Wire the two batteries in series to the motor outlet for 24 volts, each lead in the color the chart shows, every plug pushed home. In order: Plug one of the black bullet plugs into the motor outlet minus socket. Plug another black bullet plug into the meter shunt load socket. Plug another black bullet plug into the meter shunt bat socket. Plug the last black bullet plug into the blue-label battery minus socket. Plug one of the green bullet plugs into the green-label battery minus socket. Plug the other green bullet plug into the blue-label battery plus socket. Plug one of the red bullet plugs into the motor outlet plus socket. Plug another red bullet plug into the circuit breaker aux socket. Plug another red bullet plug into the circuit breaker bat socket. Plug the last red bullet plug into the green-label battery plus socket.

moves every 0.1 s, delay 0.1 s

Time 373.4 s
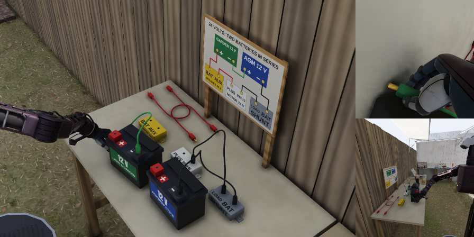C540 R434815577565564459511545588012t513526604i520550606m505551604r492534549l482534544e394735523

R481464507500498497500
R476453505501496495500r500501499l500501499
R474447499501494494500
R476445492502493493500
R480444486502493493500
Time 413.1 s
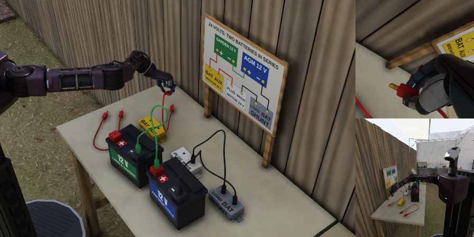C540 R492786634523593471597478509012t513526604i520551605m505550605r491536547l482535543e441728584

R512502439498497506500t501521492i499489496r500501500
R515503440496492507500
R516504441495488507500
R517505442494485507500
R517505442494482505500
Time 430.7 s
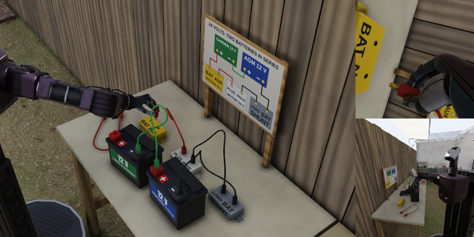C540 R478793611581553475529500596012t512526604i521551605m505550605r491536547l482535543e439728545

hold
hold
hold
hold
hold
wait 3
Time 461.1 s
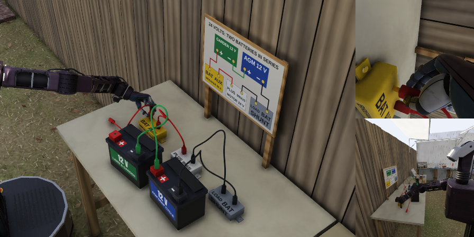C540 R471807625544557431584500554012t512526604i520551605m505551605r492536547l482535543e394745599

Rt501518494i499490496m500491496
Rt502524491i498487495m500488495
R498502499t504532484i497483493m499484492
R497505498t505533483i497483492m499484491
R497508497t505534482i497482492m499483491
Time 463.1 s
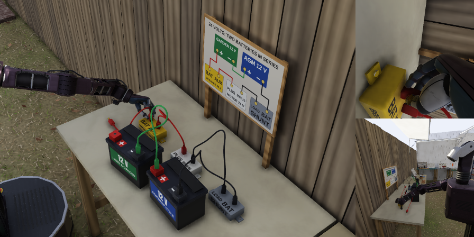C540 R470811625544558431584500554009t509529603i521550605m505552606r492536547l482535543e392748600

R500499499t504517494i498491497m499489495
R499497500500500500500t499500500i501500500m499500500
Rt500498500i501502500m499502500
Rt500496500i501505500m500504500
Rt501490500i501511500m500509499r500500501l500500501
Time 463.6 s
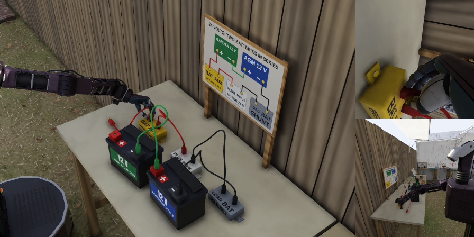C540 R470810625544558432584500554012t509527604i521550605m505554607r492536547l482535543e393748600

R497497503t502485500i501517500m500512498r500497503l501498502
R487490519t503489501i499515500m500509499r500498505l500498504
R477482536501500502500i498506500m500504499r500499503l500499503e501485514
R472477540506501507500t501499500i498499500r500500502l500500502
R474477531510501513500m500499500r500500502l500501503
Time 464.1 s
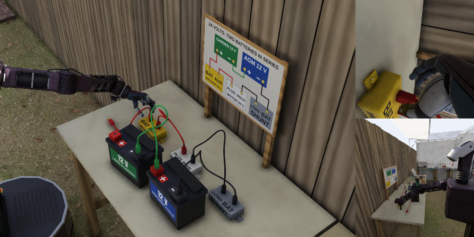C540 R466807631544559432584500554040t512513604i521568605m505565605r492534551l482533546e393745602

R476478518513501516500i500498500
R476478508514501517500
R475479501514501517500r500500502
R475481497514500517500
R476486492515500517500r500500502e507485463
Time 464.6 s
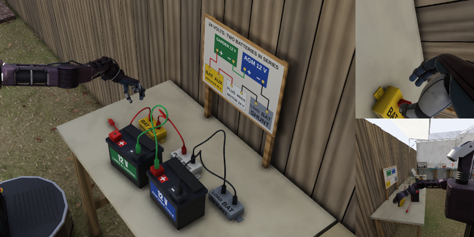C540 R454797640527579445584509554038t512514604i520565605m505565605r492534553l482534549e398734594

R477491487516501516500l501499501
R478496483516501516500
R480500480517501515500
R482504478518501515500
R485506476518502514500
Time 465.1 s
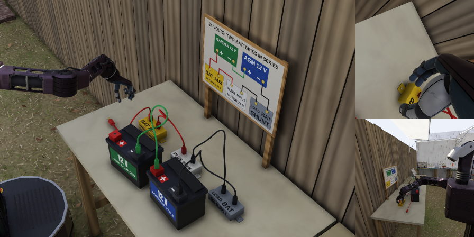C540 R442794635504594467580516557038t512514604i520565605m505565605r492534555l482533550e399730575

R487508476518503513500
R489509476518504512500
R490511476518504512500
R492513478518505512500
R493517482518506512500
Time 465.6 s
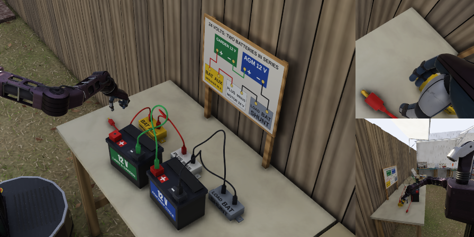C540 R436798625483599497580516558038t512514604i520565605m505565605r492534555l482533550e394735555

R494520486518506511500
R495521491517506510500
R496520495515506509500e492515493
R496516499512506508500
R497512500509505506500
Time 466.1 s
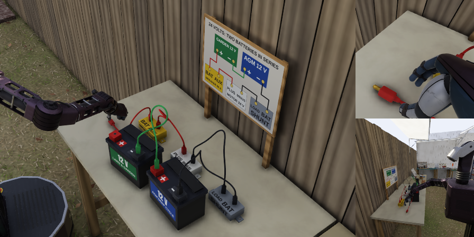C540 R433807620467591527582514555038t512514604i520565605m505565605r492534555l482533550e388742546

R498507501
hold
hold
hold
R496503504t500504500i500495500m500496500
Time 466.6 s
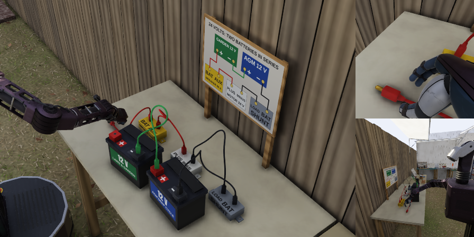C540 R432811620464586535584514552038t512514604i520565605m505565605r492534555l482533550e387745546

R493508507
R490514511501501499500t500501500i500499500m500499500
R489516513t501509499i500496500m500496499
R490516513501501499500t500502500i500499500m500499500
R492513511t501511498i499494499m500494498r500500499l500500499
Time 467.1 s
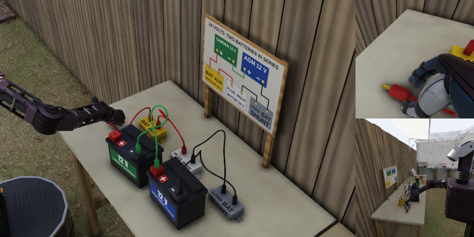C540 R429816624465586536585513552028t513520604i520560605m505560605r492534555l482533550e387747548

R494510508t500498501i500501500m500501501r500500501l500500501
R495507506t500497501l500500501
R497504504r500500501l500500501
hold
hold
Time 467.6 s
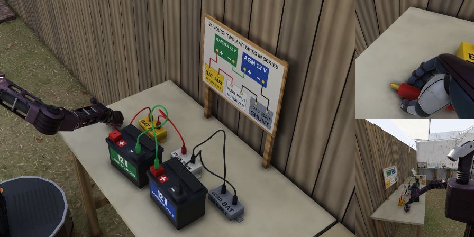C540 R427820627465586537585512551027t513520604i520560605m505559605r492534556l482533551e387750550

R499500500t500506500i500496500m500496501
R499499500500500500500
Rt500506500i500495500m500496500
Rt500505500i500495500m500494500
Rt500504500i500496500m500494500
Rt500505500
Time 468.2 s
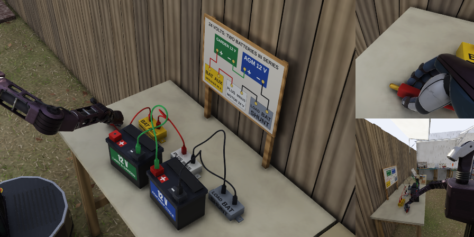C540 R427820627465586537585512551018t513525605i520556605m505555605r492534556l482533551e387750550

Rt500504499m500498499
Rt501513495i499495498m500495497r500500498l500500498
Rt502521492i499491497m500491495
R498497501t502523491i498489497m500490495r500500497l501500498
R497483498499500498500m499490495l501500498
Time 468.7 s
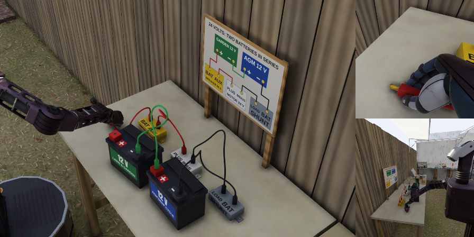C540 R427820627465586537585512551013t513527604i520553605m505551605r492534555l482533549e387750550

R495467494497499497500i498490496r500500498
R491453486493498493500i499490496r500500498l500500498e498468474
R485449479489496490500t503522491r500500498l500500498e494466470
R482450473487495486500e489466467
R481454471486494485500r500500498l500500498e485474469
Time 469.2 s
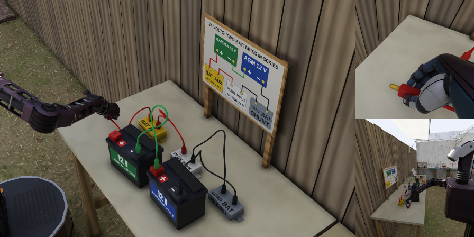C540 R425805622472591529585509553012t512527604i520552605m505551605r492534552l482533546e386740541

R482460470485494485500e484477472
R482463471485494485500
R483464471485495485500r500501498l500501498
R484464472485495485500
R487461474485495485500
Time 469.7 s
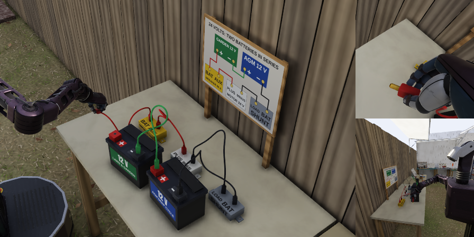C540 R417786607495600505581501559012t512527604i520552605m505551605r492534549l482533544e378729528

R491457476485495484500
R499452478485495484500r499501499l500501500
R507450480485496484500
R515455481485496484500
R520464481485496484500
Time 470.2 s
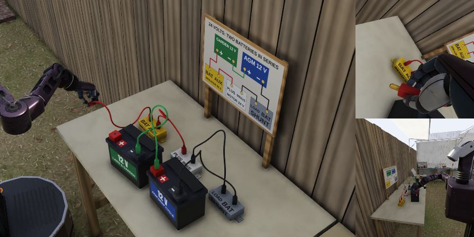C540 R416765594521596482576495565012t512527604i520552605m505551605r492535547l482535543e372722521

R522476479484495485500
R522484478484495485500
R521491476484495486500
R520495475484495485500
R519499475484494485500
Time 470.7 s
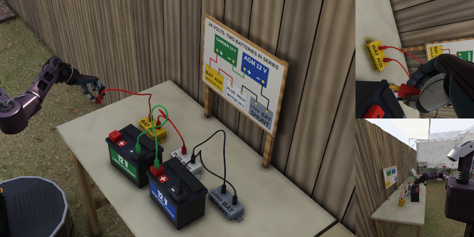C540 R427753583546581462569494572012t512528604i520552605m505552605r491535547l482535543e369720519

R518502474485494485500
R516506476486494487500
R514510478487495488500
R510515483490496491500
R507518489493497493500
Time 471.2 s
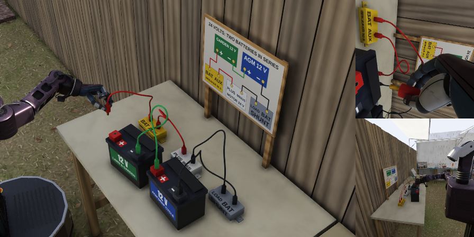C540 R436754570565557451561498579012t512528604i520552605m505552605r491535547l482535543e363722515

R503513495
hold
hold
R499499501
hold
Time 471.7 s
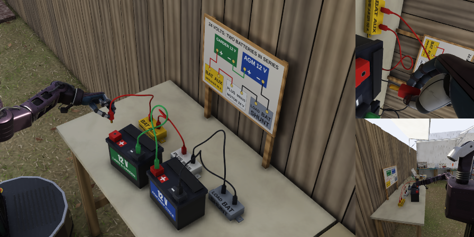C540 R438758567570550449559500581012t512528604i520552605m505552605r491535547l482535543e361723514

R500504501
R502514501501500499500
R502522501502500499500
R502526500503500499500
R502523500503500499500
R501520500t505521492r500501499
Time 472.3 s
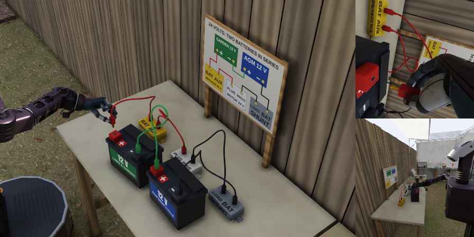C540 R439765567570550450559497581012t512528604i520552605m505552605r491535547l482535543e362725514

R500515501
R499511501501500500500
R500507501
R500506501
R499505501
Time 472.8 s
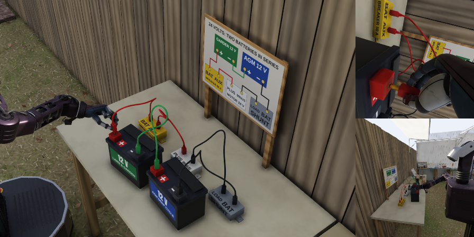C540 R439773567571551451559495580012t513527604i520552605m505551605r491536547l482535543e363726515

hold
hold
hold
hold
R501503500t504526489i498488496m500488495
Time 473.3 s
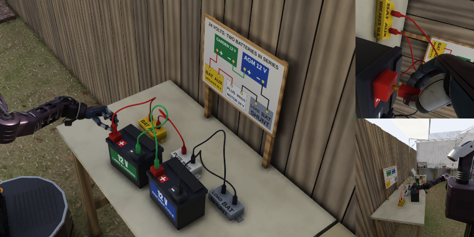C540 R439774567571551451559495581012t512527604i520552605m505551605r491536547l482535543e363727516

R501505499t506534482i497483493m500484492
R501508498t506535481m499483491
R500510497i497482493m498482491
R500510498t506535480
R499511498
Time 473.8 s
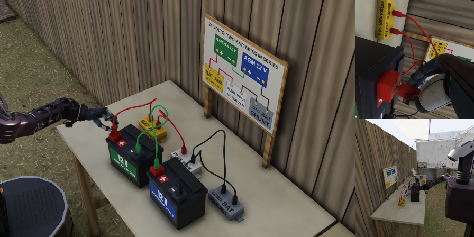C540 R440776567571551452559495581011t512528604i519551605m509551604r491536547l482535543e364727516

R500512498
R501512498
R501511499
hold
R501504500t510534481i500481492m498480490
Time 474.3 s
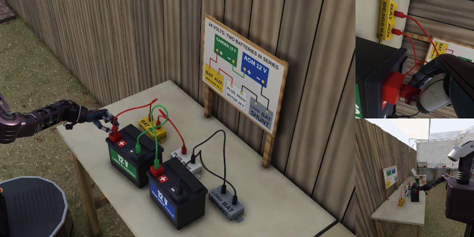C540 R439778567571551452559494581011t510529604i517552605m506552605r491536547l482535543e364728516

R501501500
R500501500
R500502500
hold
R500502500
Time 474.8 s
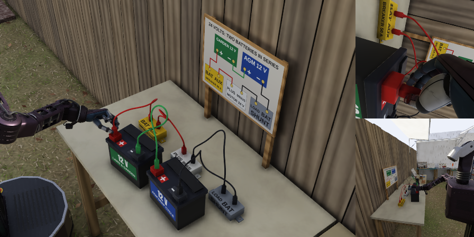C540 R440777567571551451559495581011t512528604i520552605m505552605r491536547l482535543e364728516

hold
R500501500t504519493i498491497m500490496
R500499500500500500500t499500500i499500500m500499500
R500497500t500498500i500502500m500502500
Rt500496500i501504500m499504500
Rt501489500i501510500m500510500r500500501l500500501
Rt501486500i500514500m500514500r500497503l500500503
R494497505t501490500i499508500m501509500r500498505l500499503
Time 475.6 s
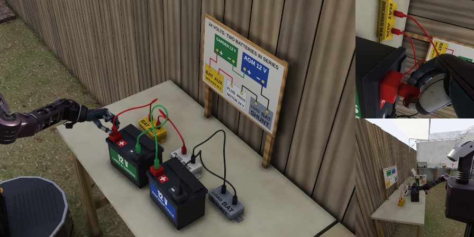C540 R440777567571551452559495581021t512523604i521557605m504556606r491536547l482535543e364728516

R485494511m501503500r500499503l500499503
R477489519500497500500r500500502l500499502
R472486525499491502500i500499500r500501503
R471483532499486503500t500501500l500500501
R474481539499483504500t500501500r500501503l500500501e503493500
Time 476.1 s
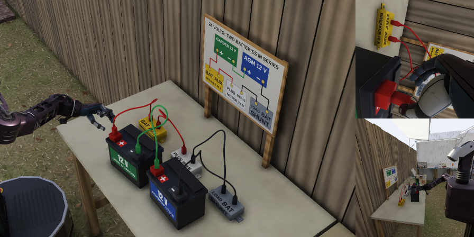C540 R433773573573552455555495583039t512513604i520565605m506565606r492534552l481534547e363727515

R479480544499483503500r500500502l500500501
R484481545499485503500
R488485540499489502500r500499501l501500501
R492488532500493502500l501499502
R494492522500496501500l501500501
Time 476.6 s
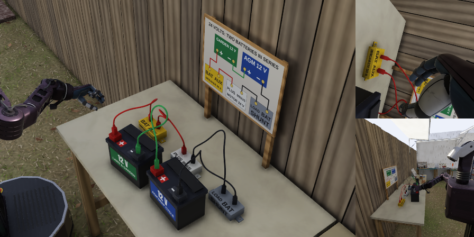C540 R423765592579555473533499594038t513514604i520565605m506565606r492534555l481534548e368725519

Rl500500501
R498498504500499500500l500500501
hold
hold
R500500501
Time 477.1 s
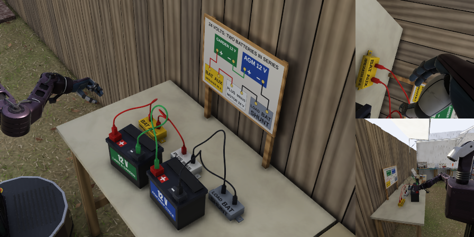C540 R422763598579556476530499596038t513514604i520565605m506565606r492534556l482533550e372725521

hold
hold
hold
hold
hold
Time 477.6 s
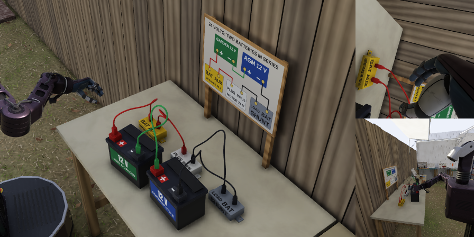C540 R422763598579556476530499596038t513514604i520565605m506565606r492534556l482533550e372725521

hold
hold
hold
hold
hold
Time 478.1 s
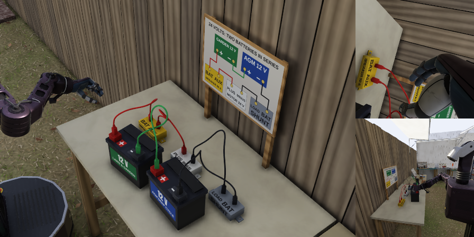C540 R422763598579556476530499596038t513514604i520565605m506565606r492534556l482533550e372725521

done
